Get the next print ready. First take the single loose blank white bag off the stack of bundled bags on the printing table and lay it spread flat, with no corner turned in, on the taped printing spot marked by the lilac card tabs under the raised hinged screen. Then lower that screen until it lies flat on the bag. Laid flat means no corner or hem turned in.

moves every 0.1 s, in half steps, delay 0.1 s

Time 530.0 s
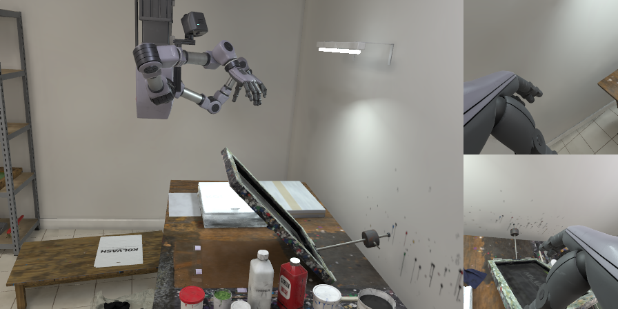C515 R517549649504600501585497447096t515488623i526605624m505606625r484606622l460602603e422511619 L540571871500600500401500489096t515512623i526395624m505394625r484394622l460398603e472588851

hold
L497510505502502499500
L493526514507504496500
L486546524513504494500
L481564534516506492500
L476576543519508489500
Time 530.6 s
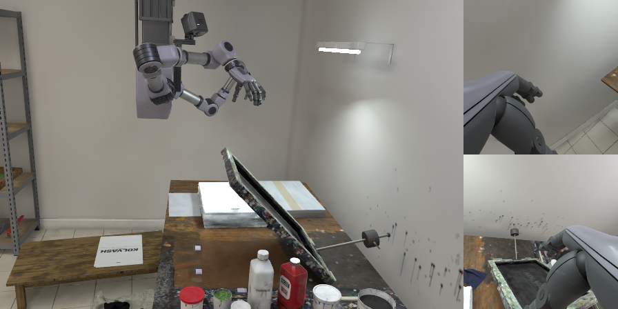C515 R517549649504600501585497447096t515488623i526605624m505606625r484606622l460602603e422511619 L538579876504600508400505492096t515512623i526395624m505394625r484394622l460398603e463595856

L474586547522510489500
L473590549524510491500
L471588547525510492500
L469586547525512492500
L469588547524512491500
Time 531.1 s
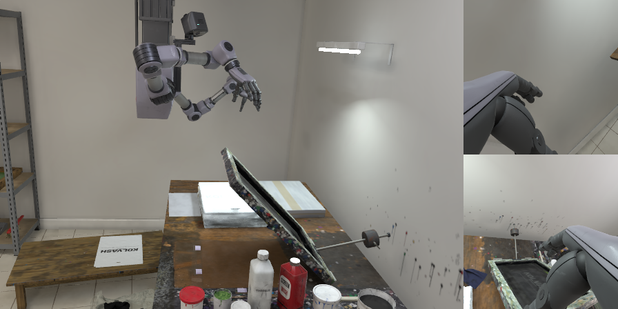C515 R517549649504600501585497447096t515488623i526605624m505606625r484606622l460602603e422511619 L531601889513595528401513503096t515512623i526395624m505394625r484394622l460398603e435604868

L466590549524512491500
L466588547524512491500
L463588549525514492500
L461584548522516492500
L457582549522518492500
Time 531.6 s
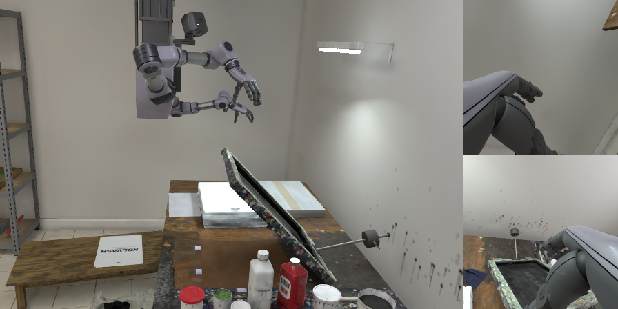C515 R517549649504600501585497447096t515488623i526605624m505606625r484606622l460602603e422511619 L521626903526585546404518520096t515512623i526395624m505394625r484394622l460398603e407599877

L453580550519518492500
L447578549519520492500
L444574549521522493500
L439570548519524495500
L431566549517526496500
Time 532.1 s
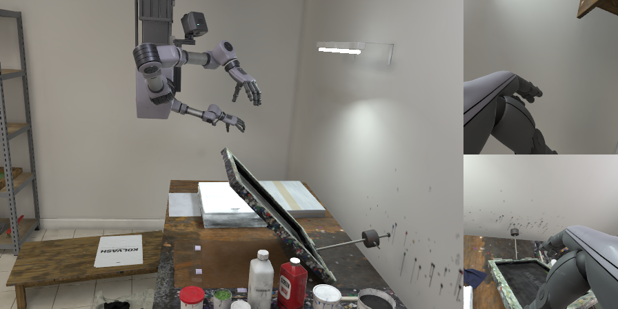C515 R517549649504600501585497447096t515488623i526605624m505606625r484606622l460602603e422511619 L509644915539575554410518539096t515512623i526395624m505394625r484394622l460398603e392591881

L427560550516526497500
L426554548514526499500
L420550548516526500500
L415548547514528501500
L422542541510524502500
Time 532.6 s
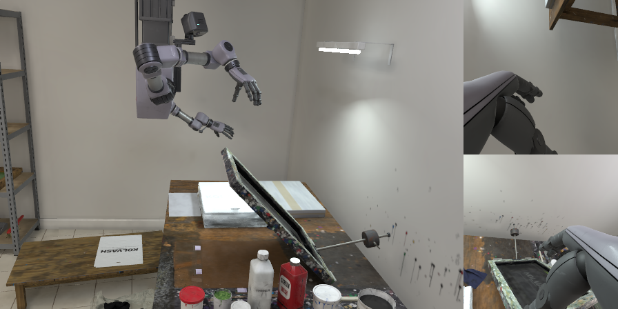C515 R517549649504600501585497447096t515488623i526605624m505606625r484606622l460602603e422511619 L489657928552566553422512562096t515512623i526395624m505394625r484394622l460398603e386589880

L432536533508520504500
L449524524507514502500
L464518517506510501500
L479510509503506500500
L492504506
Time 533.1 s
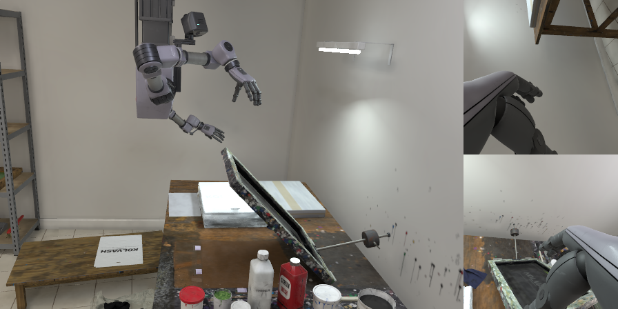C515 R517549649504600501585497447096t515488623i526605624m505606625r484606622l460602603e422511619 L476664934558564550430507572096t515512623i526395624m505394625r484394622l460398603e386593878

L500500503
hold
hold
B500498499
B499494498
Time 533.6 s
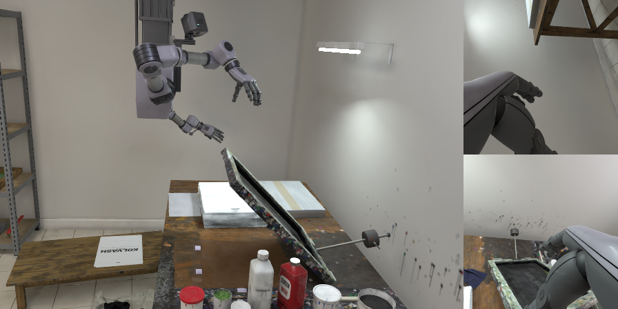C515 R517549649504600501585497447096t515488623i526605624m505606625r484606622l460602603e422511618 L477664934558564550430507572096t515512623i526395624m505394625r484394622l460398603e386593878

B499487496
B498480493
B497472491
B497466489
B496460487
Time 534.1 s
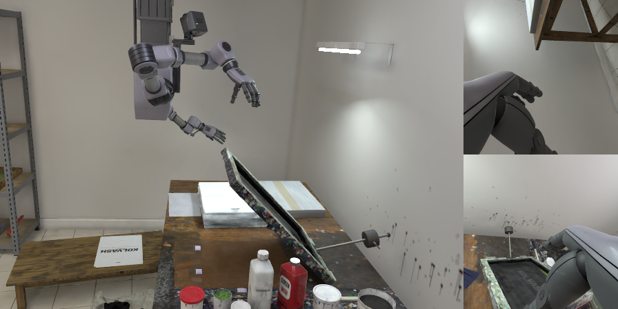C515 R515549635504600501583497445096t515488623i526605624m505606625r484606622l460602603e419511607 L481664921559565549432507573096t515512623i526395624m505394625r484394622l460398603e390593867

B495455484
B494449482
B494445481
B494440480
B493436478
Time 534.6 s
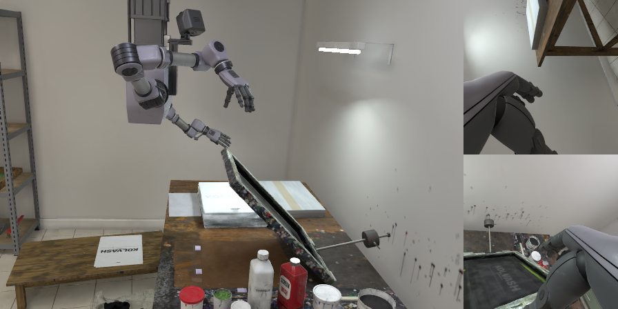C515 R506549597505600501579497439096t515488623i526605624m505606625r484606622l460602603e410511579 L493663885562565544438507578096t515512623i526395624m505394625r484394622l460398603e397593841

B493431477
B492429476
B492426475
B491426475
B491425475
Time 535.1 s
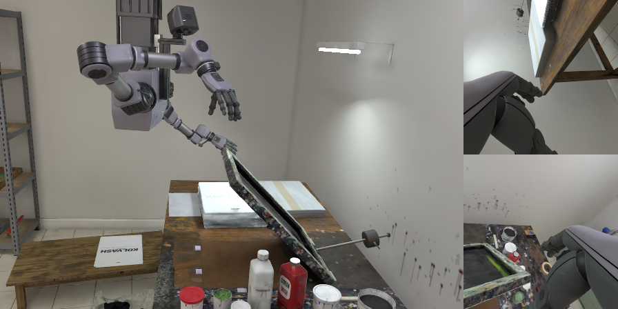C515 R493549556505600500574497433096t515488623i526605624m505606625r484606622l460602603e394511542 L503664843566565539444507583096t515512623i526395624m505394625r484394622l460398603e404593804

B491425474
B492425474
B492426474
B492427475
B492428476
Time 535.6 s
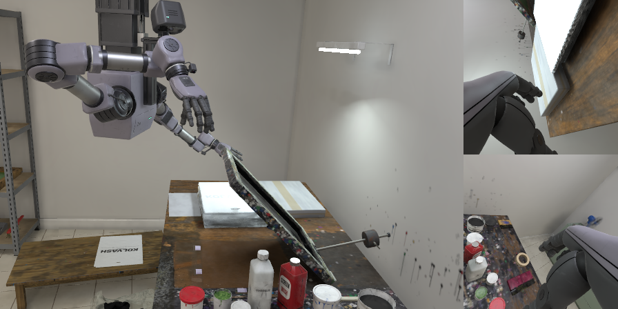C515 R474549509505600500567497426096t515488623i526605624m505606625r484606622l460602603e374511505 L511664794569565533452507588096t515512623i526395624m505394625r484394622l460398603e409593764

B492431477
B492433477
B493438479
B494442480
B495447482
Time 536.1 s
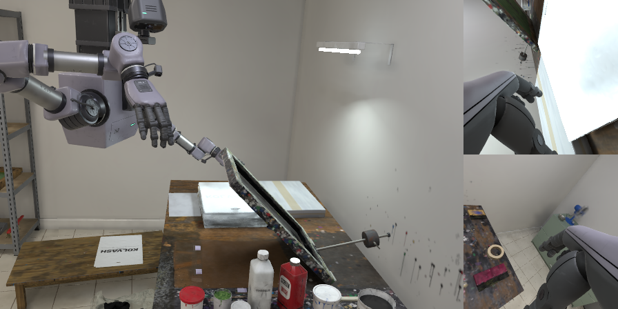C515 R454549471505600500561497421096t515488623i526605624m505606625r484606622l460602603e354511474 L513664752571565527459507591096t515512623i526395624m505394625r484394622l460398603e409593730

B495452484
B495458486
B496464488
B497470489
B498476492
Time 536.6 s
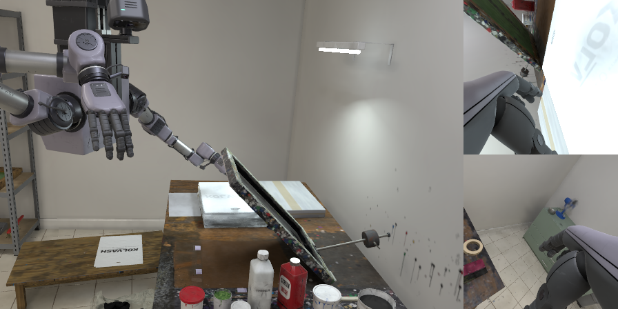C515 R440549447505600499557497418096t515488623i526605624m505606625r484606622l460602603e340511456 L513664725573565524464507593096t515512623i526395624m505394625r484394622l460398603e408593709

B499483494
B499490497
hold
hold
hold
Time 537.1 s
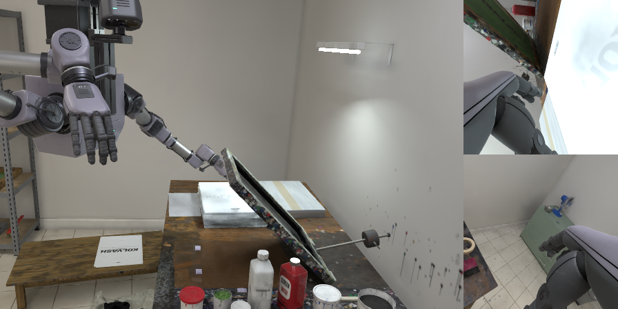C515 R437549442505600499556497417096t515488623i526605624m505606625r484606622l460602603e337511452 L513664719573565523465507593096t515512623i526395624m505394625r484394622l460398603e408593704

hold
hold
hold
E504500
E522498
E553496
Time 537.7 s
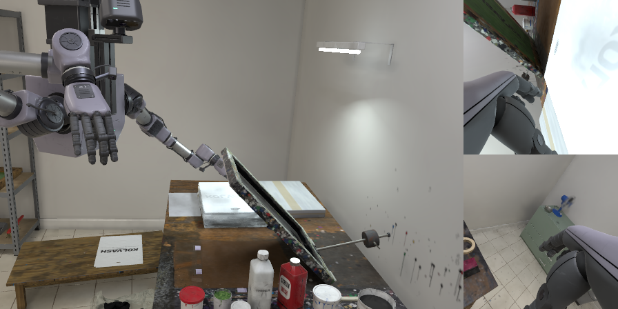C515 R437549442504600499556497417096t515488623i526605624m505606625r484606622l460602603e337511452 L513664719573565523465507593096t515512623i526395624m505394625r484394622l460398603e408593704

E589494
E618492
E633491
E633491
E615492
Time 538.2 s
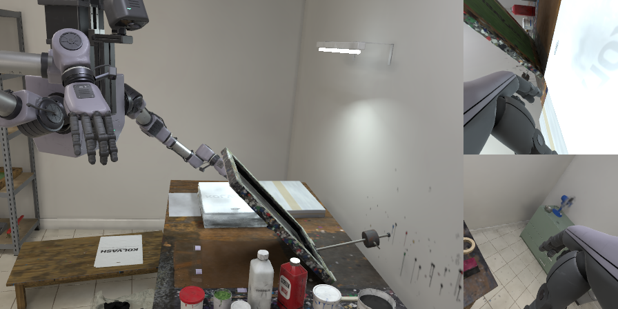C515 R437549442504600499556497417096t515488623i526605624m505606625r484606622l460602603e337511452 L513664719573565523465507593096t515512623i526395624m505394625r484394622l460398603e408593704

E583495
hold
hold
hold
hold
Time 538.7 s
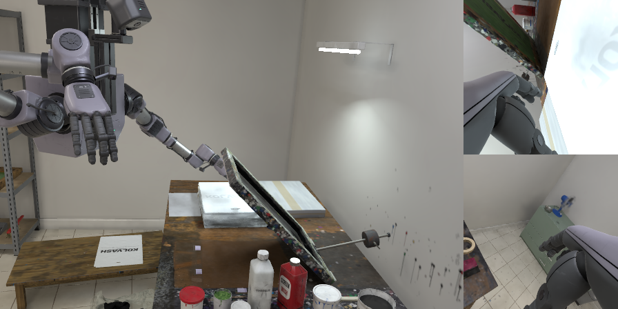C515 R437549442504600499556497417096t515488623i526605624m505606625r484606622l460602603e337511452 L513664719573565523465507593096t515512623i526395624m505394625r484394622l460398603e408593704

hold
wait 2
L496500517500502500500
L492500537500504498500
L486506553500504498500
L482516554500504498500
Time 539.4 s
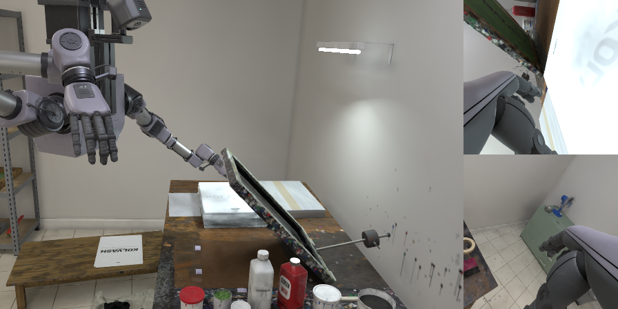C515 R437549442504600499556497417096t515488623i526605624m505606625r484606622l460602603e337511452 L512664724574564521467507594096t515512623i526395624m505394625r484394622l460398603e410596702

L478534538500500500500
L477550518500496502500
L480548503
L487534499500496502500
L496516499
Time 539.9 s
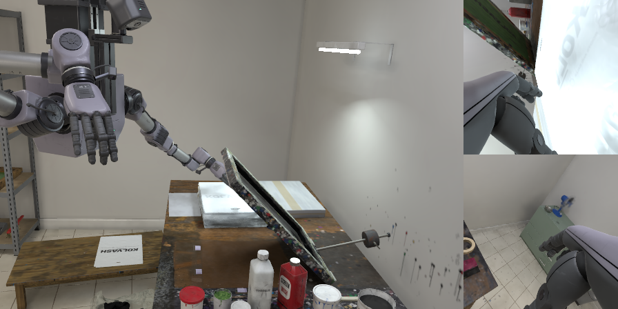C515 R437549442504600499556497417096t515488623i526605624m505606625r484606622l460602603e337511452 L506674730573564522466507594096t515512623i526395624m505394625r484394622l460398603e416605695

hold
L500502500
hold
hold
hold
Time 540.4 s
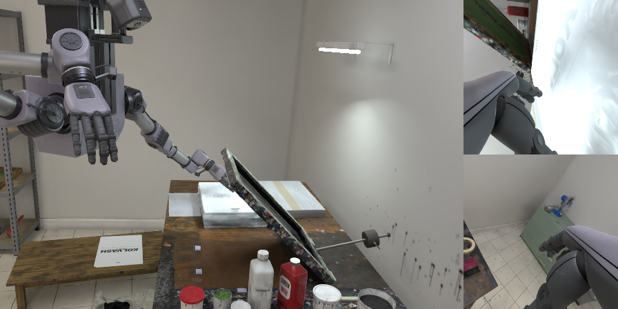C515 R437549442504600499556497417096t515488623i526605624m505606625r484606622l460602603e337511452 L506675730573564523465507593096t515512623i526395624m505394625r484394622l460398603e416605694

L500502500
L500508500
L500512500
L500512500
L500510502
L500510502
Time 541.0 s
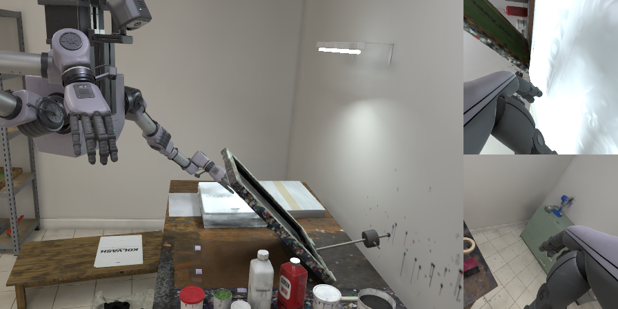C515 R437549442504600499556497417096t515488623i526605624m505606625r484606622l460602603e337511452 L506677731573564523465507593096t515512623i526395624m505394625r484394622l460398603e420607691

L500510500
L500512500
L500510502
L502510500
L500500498
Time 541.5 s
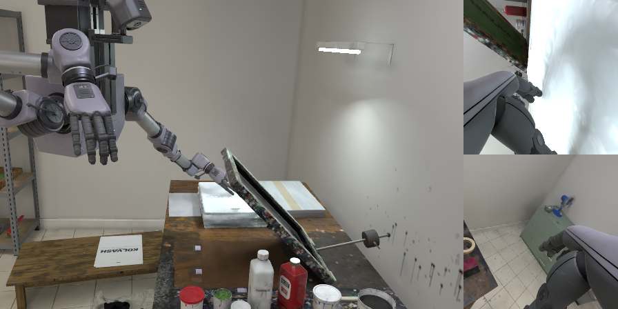C515 R437549442505600499556497417096t515488623i526605624m505606625r484606622l460602603e337511452 L507679731574564522465507593096t514512623i526394624m505394625r484394622l460398603e429608687

hold
hold
hold
hold
hold
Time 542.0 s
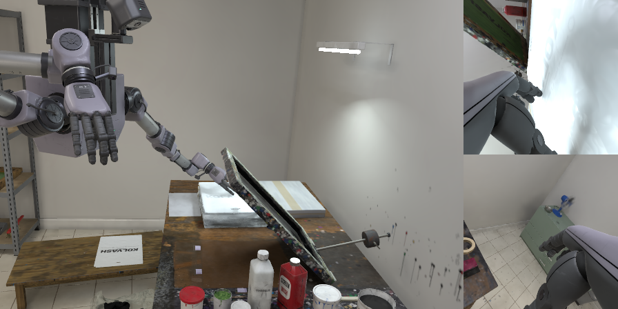C515 R437549442505600499556497417096t515488623i526605624m505606625r484606622l460602603e337511452 L506679731573564522465507593096t515512623i526394624m505394625r484394622l460398603e425608689

L499500496
L500502482
L500502465500502500500
L503502444i500501500
L505502425
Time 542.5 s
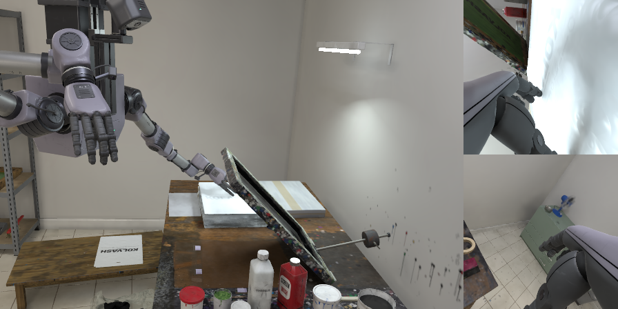C515 R437549442505600499556497417096t515488623i526605624m505606625r484606622l460602603e337511452 L507679724573565522466507594096t515512623i526395624m505394625r484394622l460398603e414607693

L503502409500502500500
L503502399500504500500
L503502399
L504502396500504498500
L505502398
